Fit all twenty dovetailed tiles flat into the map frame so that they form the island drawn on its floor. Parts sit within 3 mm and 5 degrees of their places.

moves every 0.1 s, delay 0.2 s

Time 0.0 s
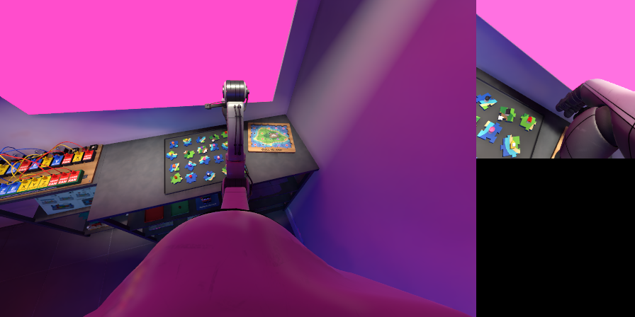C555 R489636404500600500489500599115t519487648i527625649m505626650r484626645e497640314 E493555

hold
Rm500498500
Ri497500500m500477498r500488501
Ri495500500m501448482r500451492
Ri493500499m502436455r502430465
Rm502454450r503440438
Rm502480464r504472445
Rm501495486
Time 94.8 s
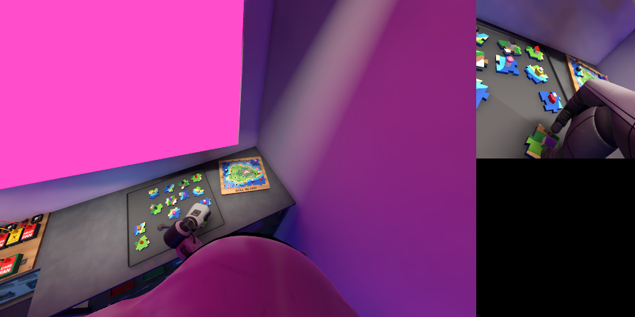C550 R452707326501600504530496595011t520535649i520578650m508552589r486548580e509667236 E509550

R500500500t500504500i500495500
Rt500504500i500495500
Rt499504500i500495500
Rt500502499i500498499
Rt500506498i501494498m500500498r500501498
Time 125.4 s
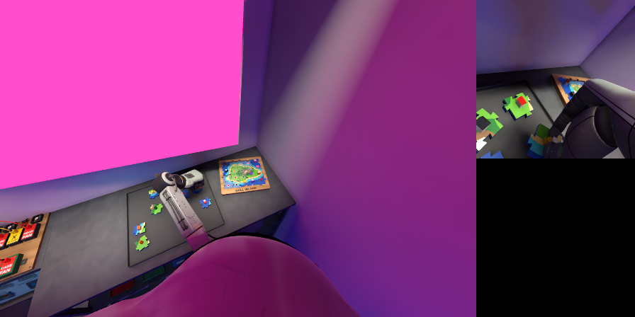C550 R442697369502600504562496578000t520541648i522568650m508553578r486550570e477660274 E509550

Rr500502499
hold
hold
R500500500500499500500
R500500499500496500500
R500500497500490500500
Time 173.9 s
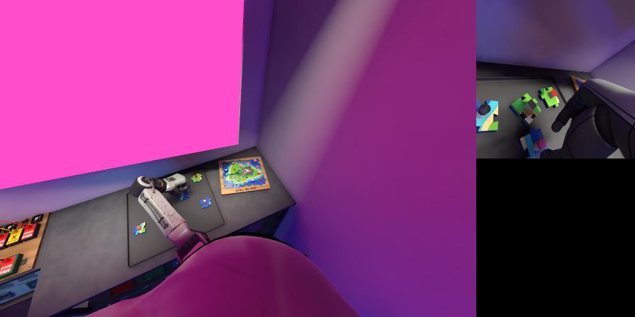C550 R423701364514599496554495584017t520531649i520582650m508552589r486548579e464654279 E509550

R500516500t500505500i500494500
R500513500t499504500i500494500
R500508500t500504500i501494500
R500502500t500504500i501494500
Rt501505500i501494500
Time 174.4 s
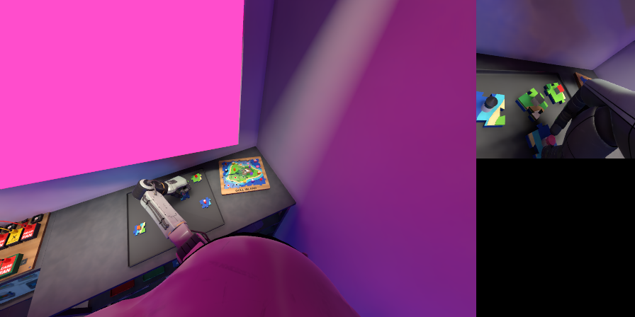C550 R423709364514599496554495584006t519537649i521573650m508552589r486548579e464654279 E509550

Rt500502500i500496500
Rt500504498i500495498m500500499
Rt501508497i501492496m500500497r500500497
Rt501512496i502489495m500499496r500500496
Rm500500496
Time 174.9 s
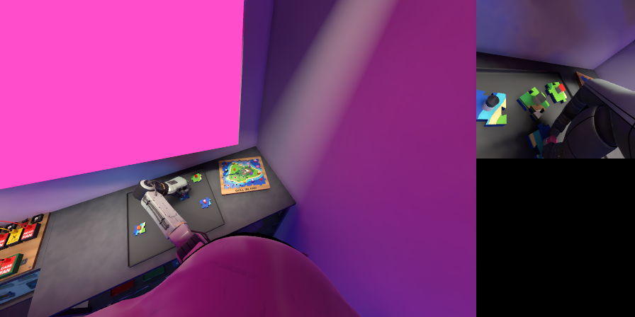C550 R423708364514599497554495584002t519539649i521569651m508552589r486548579e464654279 E509550

Rm500500496r500500497
Ri502490497m500500496r500500497
R500499500t502511497m500500496r500500497
R500497500m500500496r500501497
R500492500m500500496r500501497
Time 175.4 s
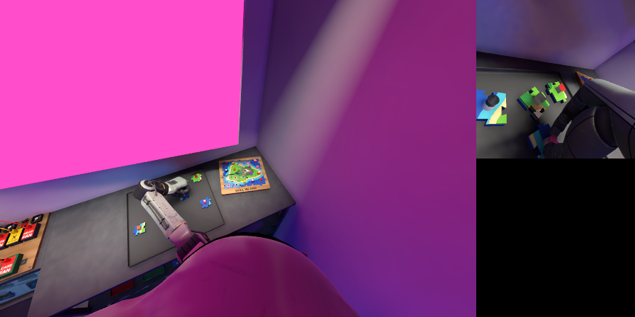C550 R423709364514599496554495584001t519540648i522568650m508552583r486548574e464654279 E509550

R500485500
R500479500m500501497r500501497
R500476500
R500478500
R500484500m500501499r500502499
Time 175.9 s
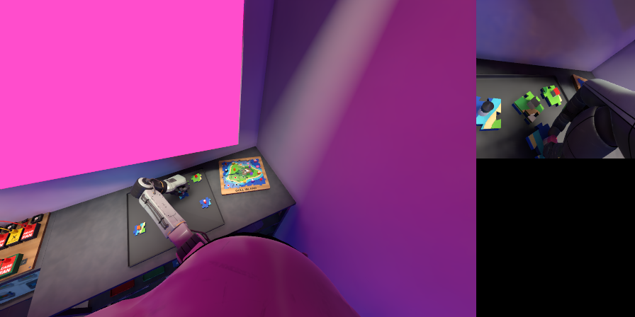C550 R423701364514599497554495584001t519541648i522568650m508553577r486550569e464654279 E509550

R500491500
hold
hold
hold
hold
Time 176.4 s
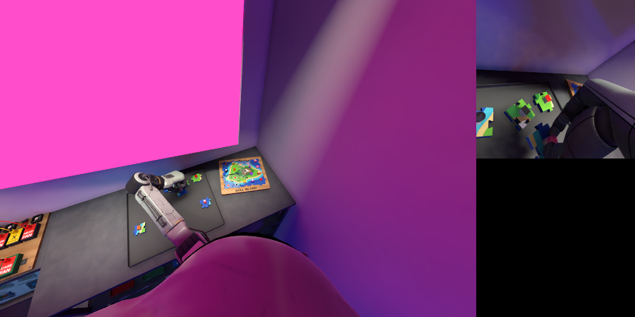C550 R422695364514599497554495584001t519541648i522568650m508554576r486552568e463654279 E509550

R504500500500499500500
R509499501500498500500
R521499503500493500500
R535499506500488500500
R548500510500485500500
R556500514501482500500
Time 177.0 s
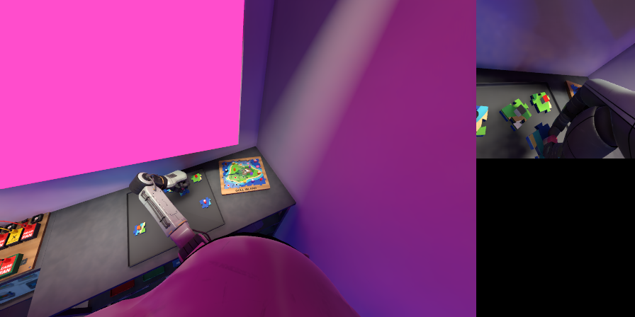C550 R427695364514599497550495587001t519541648i522568650m508554576r486552568e467656278 E509550

R559500518501480500500
R559500521501480500500
R556500524501480500500
R553500527501481500500
R551500530501482499500
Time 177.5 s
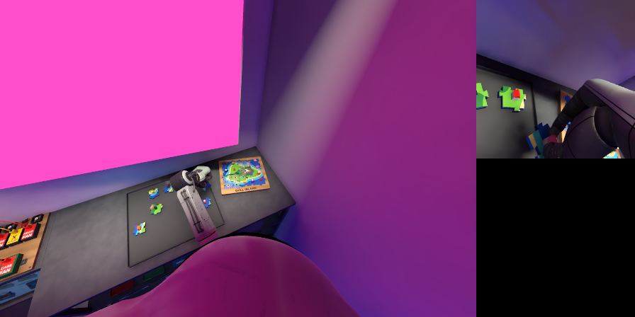C550 R460695374514599503513495599001t519541648i522568650m508554576r486552568e490664268 E509550

R549501532501482499500t503511497
R549500536500482500500
R550499541500482500500
R549500543501482500500
R545500542501483500500
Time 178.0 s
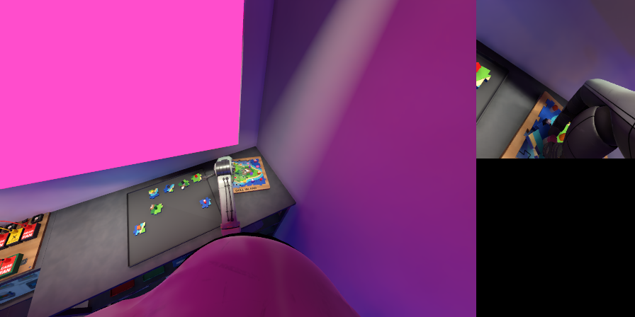C550 R489695392512599508478495597001t520541648i522568650m508554576r486552568e500661279 E509550

R540499540501484500500
R535499537501486500500
R530500534501488500500
R524504529501490500500
R515513519500493500500
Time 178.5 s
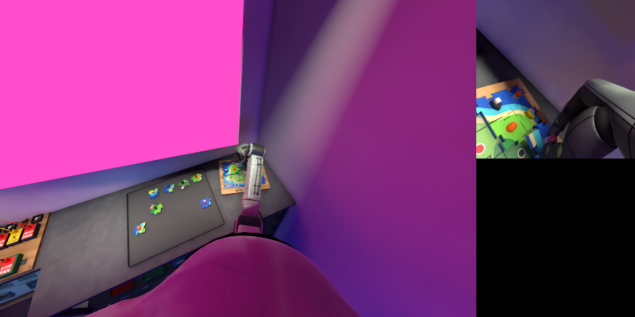C550 R510695412509599512451494587001t520541648i522568650m508554576r486552568e510652298 E509550

R506520510
R500519504500499499500
R498513500
R498507499
hold
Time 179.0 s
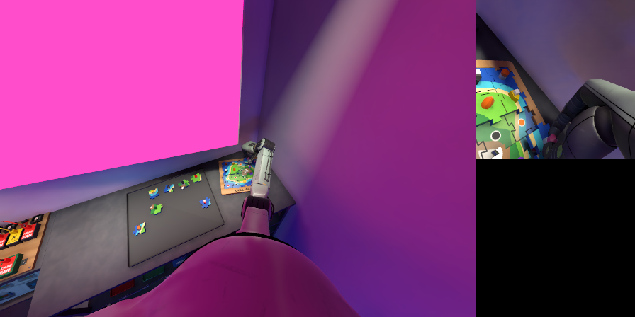C550 R518702422508599512442494581001t520541648i522568650m508554576r486552568e516643309 E509550

R500500500
hold
R500500500500499500500
R500500500500497499500
R500501500500496499500
R500502499
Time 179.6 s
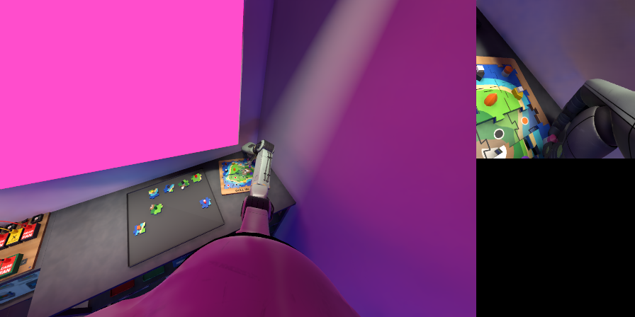C550 R518703422508599513441494581001t520541648i522568650m508554576r486552568e516642310 E509550

R500503499
R499504500
R499505500
R500505500
hold
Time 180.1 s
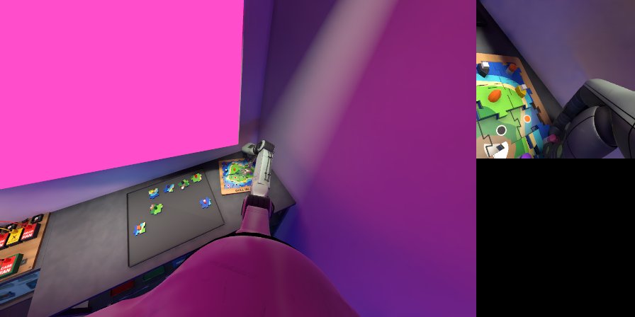C550 R518705422508599513439495579001t520541648i522568650m508554576r486552568e516642310 E509550

hold
R500500500
hold
hold
R500502500t501506498i500494498
R500503500t500501500i500499500
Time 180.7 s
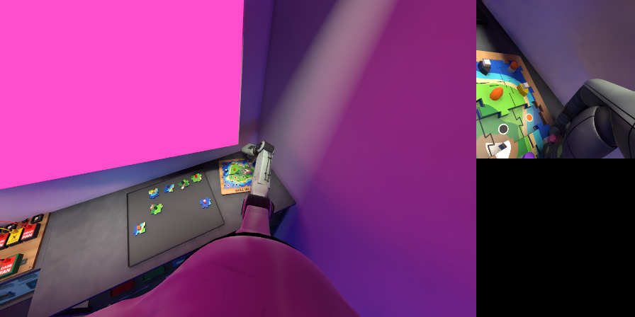C550 R518706422508599513439495579001t520541648i522568650m508554576r486552568e516642310 E509550

R500503500t500499500i500501500
hold
Rt500499500i500501500
Ri500501500
Rt501495500i500504500
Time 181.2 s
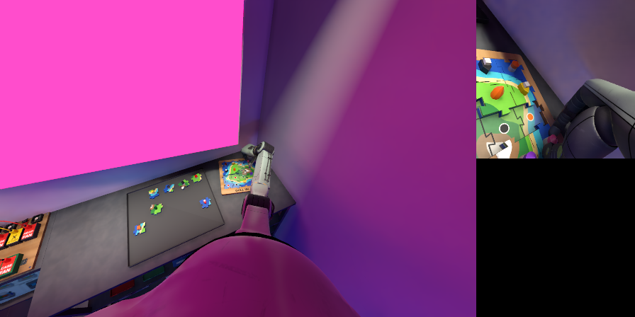C550 R518707422508599513439495579004t520539648i522570650m508554576r486552568e516642311 E509550

R500499500t500490500i499510500m500501504r500498505
R500494500t500486500i498511500m500498508r500497508
R500488499t499487500m500496507r500497508
R498481498500499500500t500497500m500499507r500499506
R495477495500498500500t500503501m499502504r500500504
R486484487500496501500m499502504r500500503
